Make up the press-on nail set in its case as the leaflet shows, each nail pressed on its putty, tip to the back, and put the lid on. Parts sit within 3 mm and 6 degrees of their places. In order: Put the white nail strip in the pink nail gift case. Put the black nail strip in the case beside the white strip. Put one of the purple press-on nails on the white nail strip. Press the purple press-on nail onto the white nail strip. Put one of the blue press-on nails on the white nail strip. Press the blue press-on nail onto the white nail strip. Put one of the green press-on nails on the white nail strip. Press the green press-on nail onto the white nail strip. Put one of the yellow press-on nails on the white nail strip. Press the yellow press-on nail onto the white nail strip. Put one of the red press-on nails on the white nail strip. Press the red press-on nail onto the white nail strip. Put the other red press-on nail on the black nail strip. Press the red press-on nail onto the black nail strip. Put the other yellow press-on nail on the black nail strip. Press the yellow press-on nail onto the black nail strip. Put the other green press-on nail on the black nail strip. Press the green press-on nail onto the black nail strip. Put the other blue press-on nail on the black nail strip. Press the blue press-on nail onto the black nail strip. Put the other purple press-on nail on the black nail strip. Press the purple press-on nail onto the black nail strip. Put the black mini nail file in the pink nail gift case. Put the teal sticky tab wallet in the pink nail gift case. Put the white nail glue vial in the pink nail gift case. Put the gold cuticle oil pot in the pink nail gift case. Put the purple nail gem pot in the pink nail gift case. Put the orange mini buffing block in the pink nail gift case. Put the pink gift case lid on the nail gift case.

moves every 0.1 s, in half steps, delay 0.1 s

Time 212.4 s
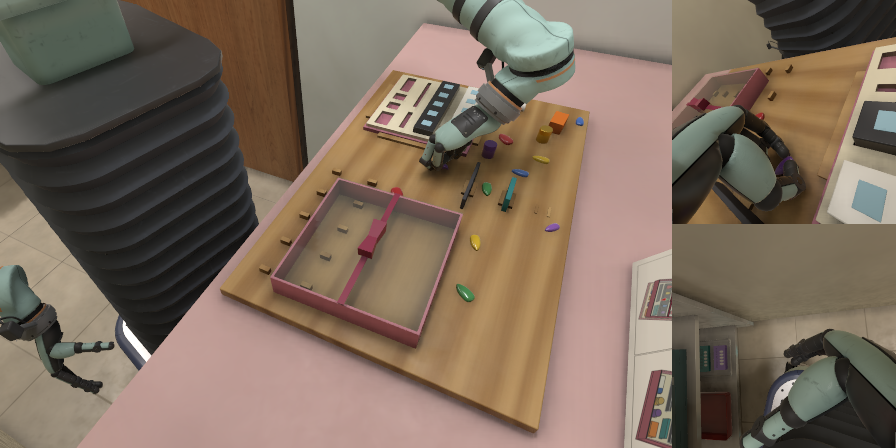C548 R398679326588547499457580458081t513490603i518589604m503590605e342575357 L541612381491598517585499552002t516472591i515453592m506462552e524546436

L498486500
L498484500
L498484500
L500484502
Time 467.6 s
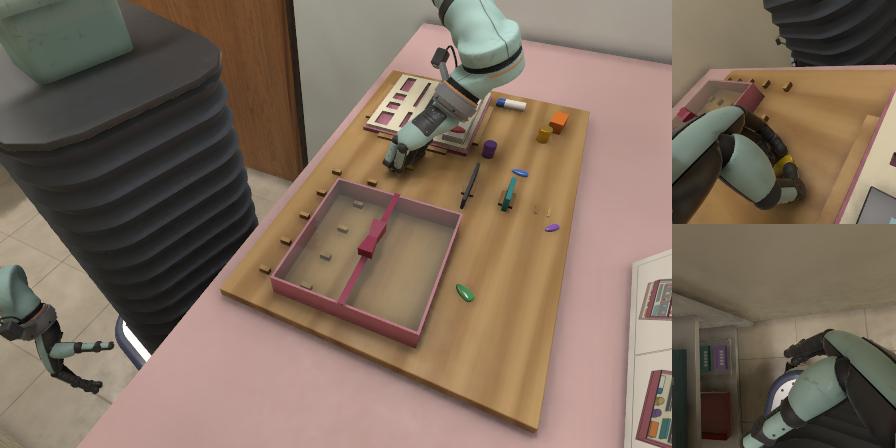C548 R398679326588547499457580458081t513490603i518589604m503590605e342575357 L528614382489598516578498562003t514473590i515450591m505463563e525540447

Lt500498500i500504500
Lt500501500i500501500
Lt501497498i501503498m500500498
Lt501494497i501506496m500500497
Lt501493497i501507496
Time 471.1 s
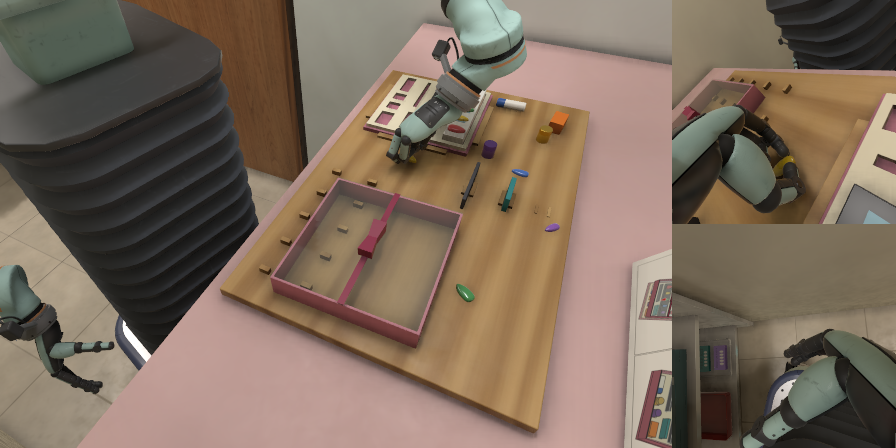C548 R398679326588547499457580458081t513490603i518589604m503590605e342575357 L529611385489598516576498565004t515473590i516452592m505462554e526537450

L502488508500498500500
L502486508500496500500
L502484508
L502486510500498500500
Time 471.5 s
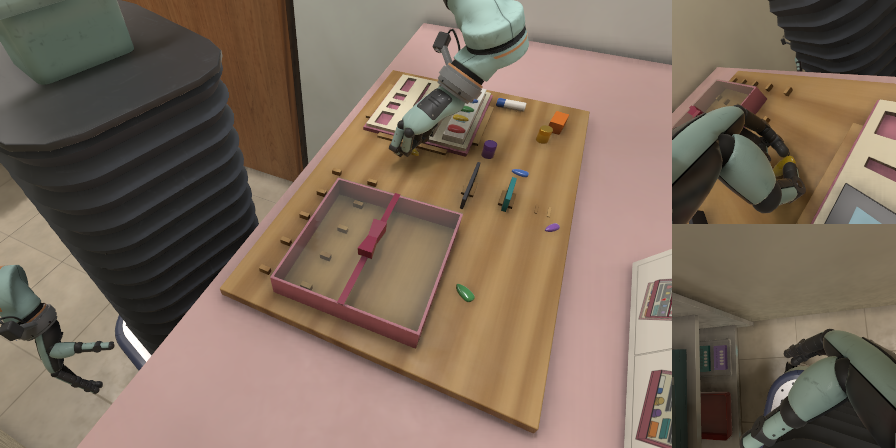C548 R398679326588547499457580458081t513490603i518589604m503590605e342575357 L530609387489598516575498566004t515473590i516452592m505462554e526535452

L502488510500498500500
L502488510500496500500
L503488512
L503490512500496500500
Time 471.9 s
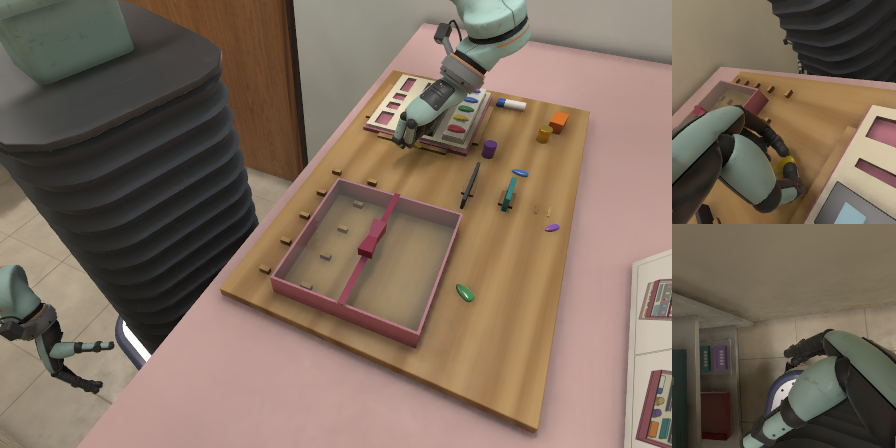C548 R398679326588547499457580458081t513490603i518589604m503590605e342575357 L530607389488598515573498568004t515473590i516452592m505462554e526533454

L505492511
L505494513502496500500
L505496513502496500500
L505496513500496498500
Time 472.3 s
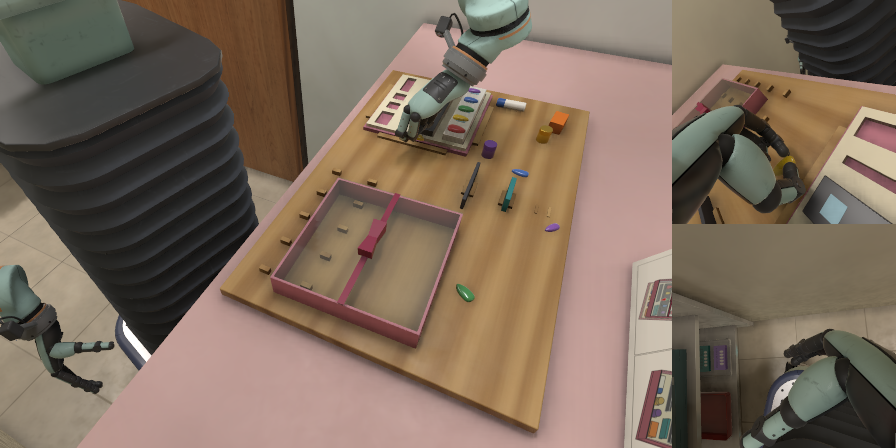C548 R398679326588547499457580458081t513490603i518589604m503590605e342575357 L532606392488598516571497570004t515473590i516452592m505462554e525532457

L505496513500496498500
L503496514500496500500
L503498514502496500500
L505498513502496500500
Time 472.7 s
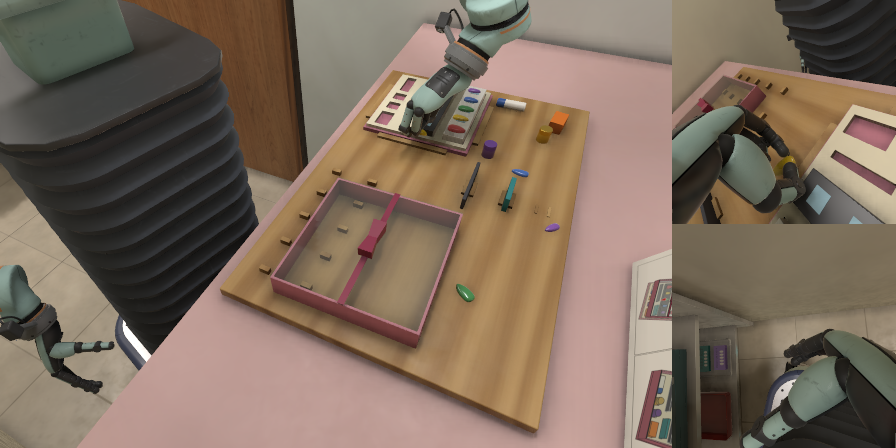C548 R398679326588547499457580458081t513490603i518589604m503590605e342575357 L533606395488598516569497572004t515473590i516452592m505462554e525531459

L505496511500496500500
L505496511500496500500
L503498514
L503498514501496498500
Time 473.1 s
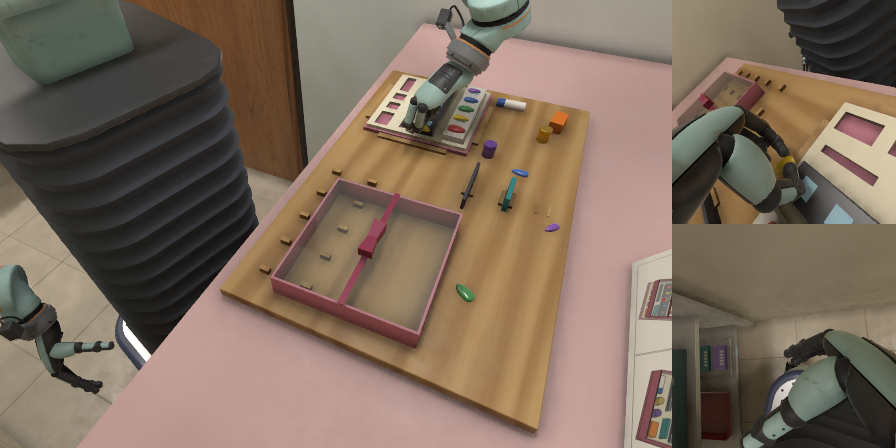C548 R398679326588547499457580458081t513490603i518589604m503590605e342575357 L534606398488598515567497574004t515473590i516452592m505462554e524530461

L505496513
L505496513500496500500
L505496511500496500500
L505498511502496500500
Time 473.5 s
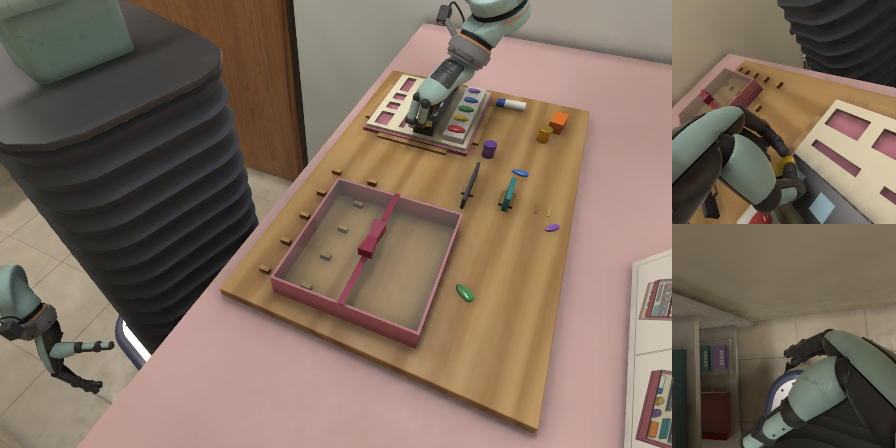C548 R398679326588547499457580458081t513490603i518589604m503590605e342575357 L536606401488598516565496576004t515473590i516452592m505462554e523529463

L505498513502496500500
L505496513500496500500
L503496514500496498500
L503496514500496498500
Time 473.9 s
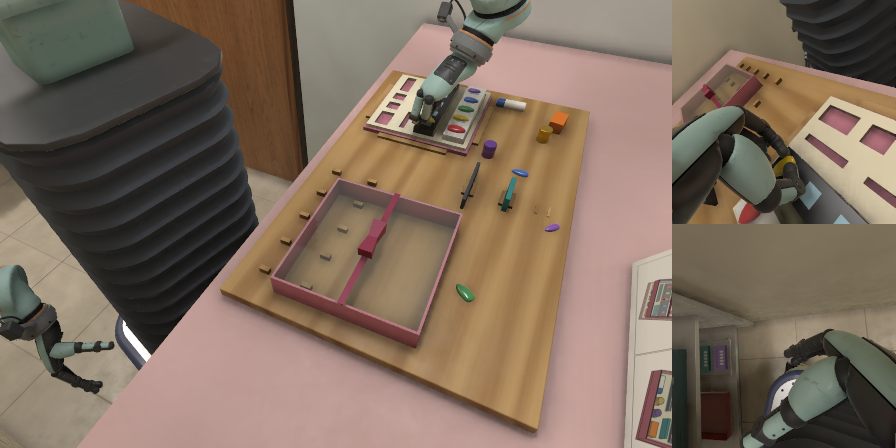C548 R398679326588547499457580458081t513490603i518589604m503590605e342575357 L537606404488598516562495578004t515473590i516452592m505462554e523528465

L505496513500496500500
L505496511502496500500
L505498511502496500500
L505498513500496500500
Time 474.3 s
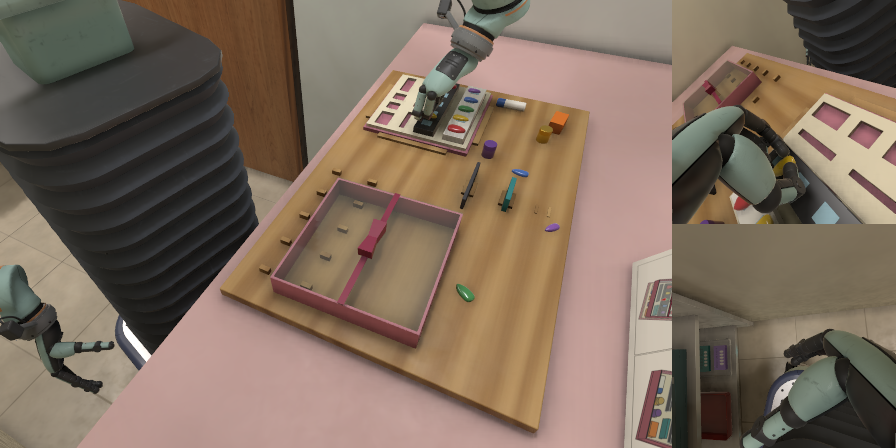C548 R398679326588547499457580458081t513490603i518589604m503590605e342575357 L539606407488598516560495580004t515473590i516452592m505462554e522527467

L505496513500496500500
L503496514502496500500
L503498512502496500500
L505498511500496498500
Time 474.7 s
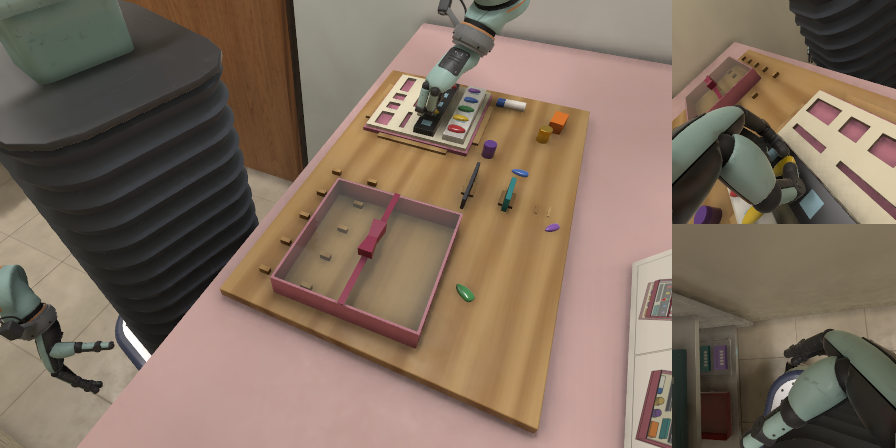C548 R398679326588547499457580458081t513490603i518589604m503590605e342575357 L540606410487598516557494582004t515473590i516452592m505462554e521526468

L505496513500496498500
L505496513502496500500
L505496511502496500500
L505496511500496500500
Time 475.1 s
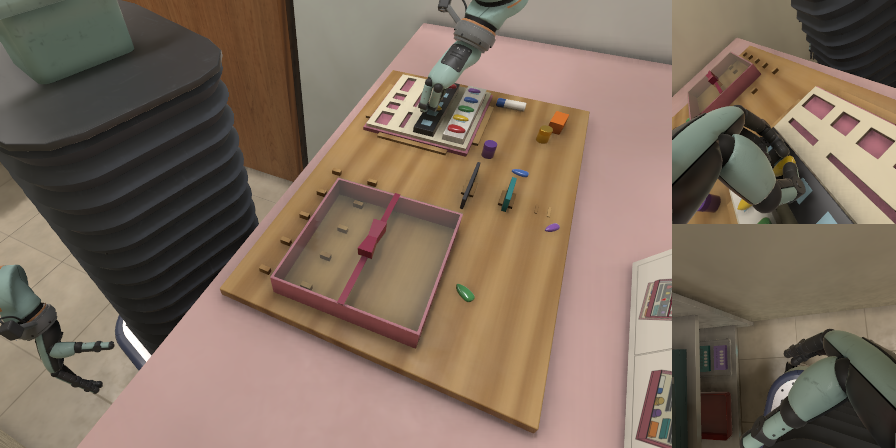C548 R398679326588547499457580458081t513490603i518589604m503590605e342575357 L541606413488598516555493583004t515473590i516452592m505462554e521525470

L505496513500496500500
L505498513502496500500
L503498514502496500500
L503496514
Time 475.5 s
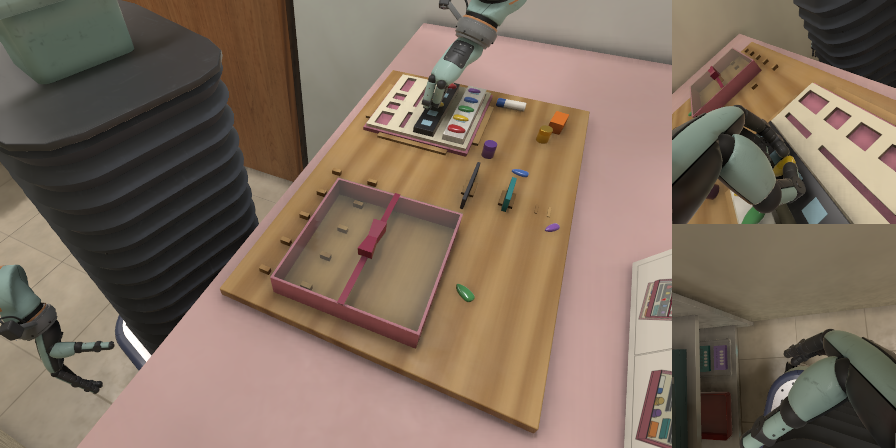C548 R398679326588547499457580458081t513490603i518589604m503590605e342575357 L543606416487598516552493585004t515473590i516452592m505462554e520524471

L505496511500496498500
L505496511
L505498511502496500500
L505498513502496500500
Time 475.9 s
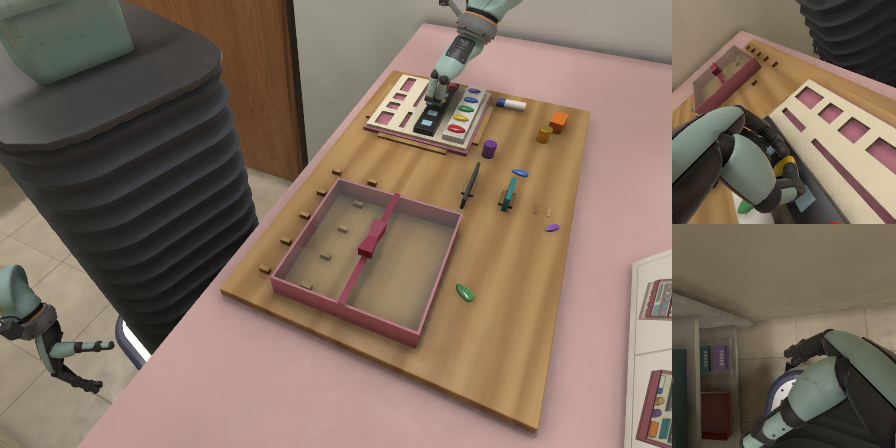C548 R398679326588547499457580458081t513490603i518589604m503590605e342575357 L544606419487598516549492587004t515473590i516452592m505462554e519524472

L505496513500496500500
L505496511500496500500
L505496511502496500500
L505496511502496500500
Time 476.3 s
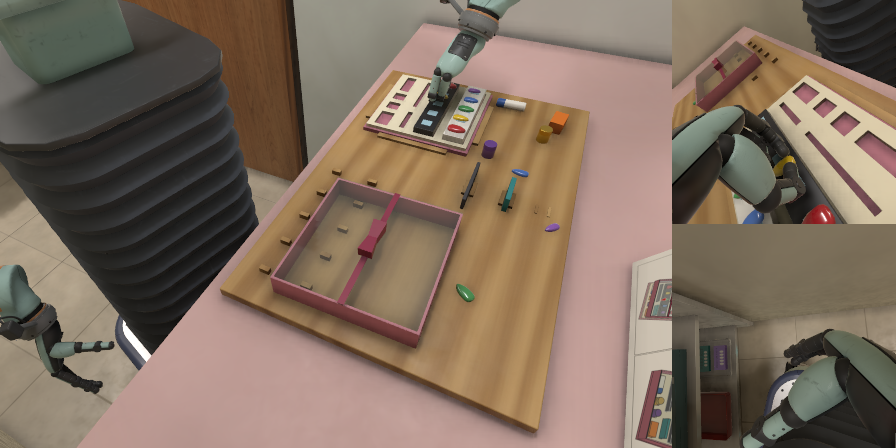C548 R398679326588547499457580458081t513490603i518589604m503590605e342575357 L545606421487598516547492588004t515473590i516452592m505462554e519523473

L505496511500496500500
L503498512500496498500
L502498510
L501496506502498500500
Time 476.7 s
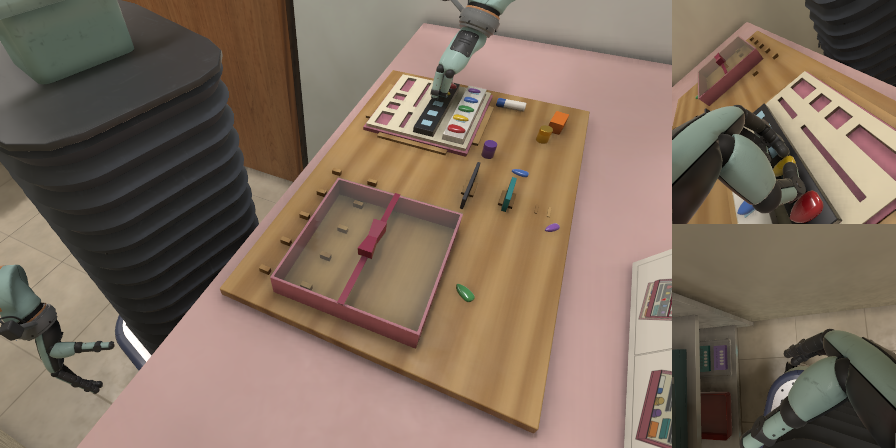C548 R398679326588547499457580458081t513490603i518589604m503590605e342575357 L546606424487598516545492589004t515473590i516452592m505462554e518522475

L500496502
hold
hold
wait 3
L500500500498498500500
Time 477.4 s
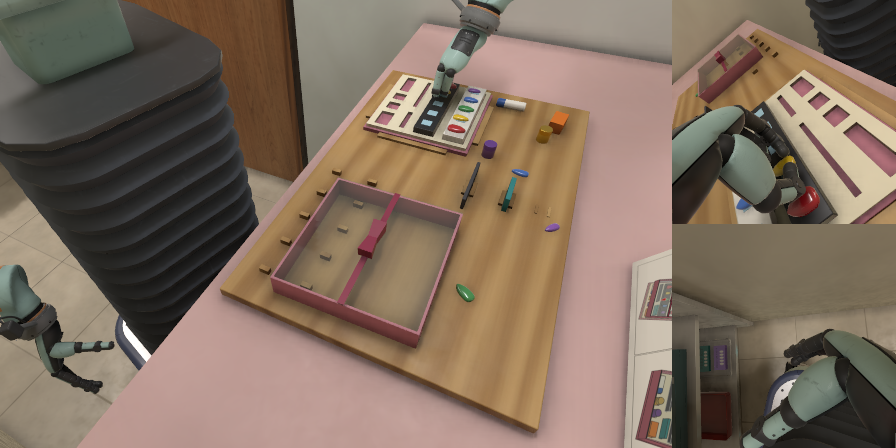C548 R398679326588547499457580458081t513490603i518589604m503590605e342575357 L547606424487598516544491589004t515473590i516452592m505462554e518522475

L500502500498496500500
L500504498
L500504498500498500500t501497499
L500502498
